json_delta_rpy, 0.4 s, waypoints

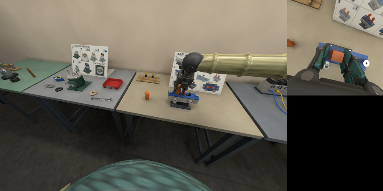R 680 -89 144, 40 1 -92, 2 -100 0, 41. Base. Camera 132 20 532, 72 18 -67, 24 -97 0

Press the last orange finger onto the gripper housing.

{"arm": {"position": {"x": -1.3, "y": 11.0, "z": 66.1}, "rotation": {"roll": 2.8, "pitch": 1.3, "yaw": -6.3}}, "base": {"forward": 0.1, "left": 0.1, "turn_left": 0.0}}
